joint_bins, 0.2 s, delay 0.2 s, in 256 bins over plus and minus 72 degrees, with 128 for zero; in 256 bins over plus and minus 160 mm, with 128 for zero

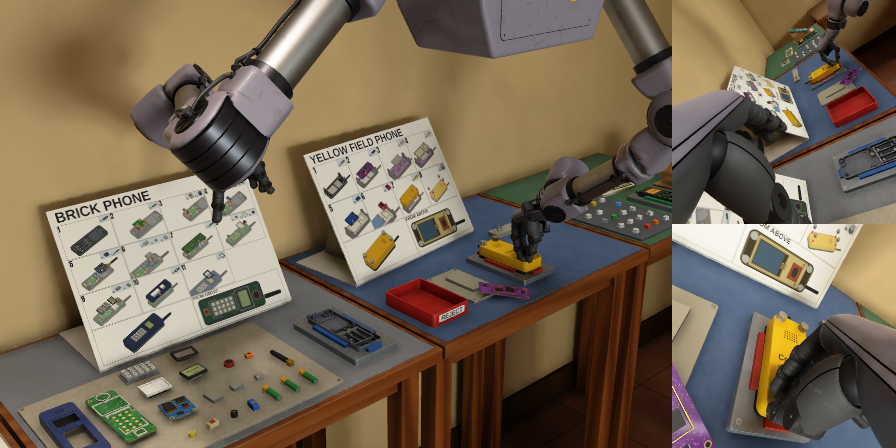R joints -42 6 95 -28 -21 47, 184 -330 56, -1 -1 -100, 95 -32 0, 5, tips 15 36 124, 21 57 125, 5 55 125, -12 42 56, -28 39 51. L joints -18 53 125 90 -68 -58, 319 281 293, 0 -17 -98, -18 97 -17, 96, tips 15 12 123, 26 -105 124, 5 -106 125, -16 -106 122, -40 -102 103. Torso joints 736. Base. Camera -834 987 767, 73 -58 -36, -63 -78 -3

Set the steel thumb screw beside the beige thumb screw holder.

128 137 133 168 123 79 0 128 128 128 128 128 128 128 128 128 128 128 128 128 128 128 128 128 128 128 128 128 255 128 128 128 128 128 128 128 128 128 128 128 128 128 128 128 128 128 128 128
